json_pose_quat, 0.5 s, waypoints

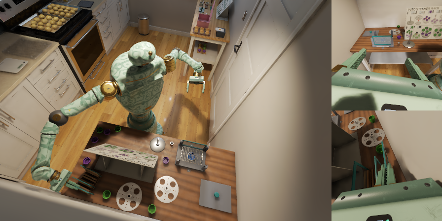R 404 -665 126, 65 41 -64, 53 -85 -1, 3. L 312 335 259, 66 -66 -35, -75 -61 -27, 110. Base. Camera 776 -384 1164, -41 38 -83, 60 80 7
{"right": {"position": [0.404, -0.665, 0.126], "rotation": [0.119, -0.872, -0.248, -0.405], "gripper": 0.003}, "left": {"position": [0.312, 0.335, 0.259], "rotation": [0.141, 0.705, -0.419, 0.555], "gripper": 0.110}, "base": [0.000, 0.000, 0.000]}

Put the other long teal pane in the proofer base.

{"right": {"position": [0.425, -0.629, 0.231], "rotation": [0.119, -0.872, -0.248, -0.406], "gripper": 0.000}, "left": {"position": [0.312, 0.336, 0.259]}}
